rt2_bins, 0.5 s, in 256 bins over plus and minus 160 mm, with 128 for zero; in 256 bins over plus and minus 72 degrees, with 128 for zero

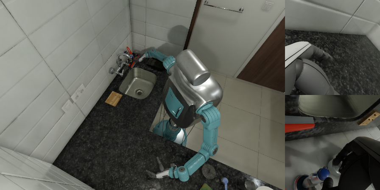R 131 -778 155, 63 -78 -1, 69 56 -46, 18, tips 17 24 106, 17 71 108, 6 43 73. L 443 308 162, 23 -89 -39, -88 -36 31, 96, tips 15 12 123, 21 -106 124, 4 -106 125. Base. Camera 586 450 1368, -23 -50 -84, -91 41 0

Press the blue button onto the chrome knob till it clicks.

0 90 175 143 178 114 116 206 128 128 128 128 127 128 128 128 128 128 128 128 128 128 128 0 128 128 128 128 128 128 128 128 128 128 128 128
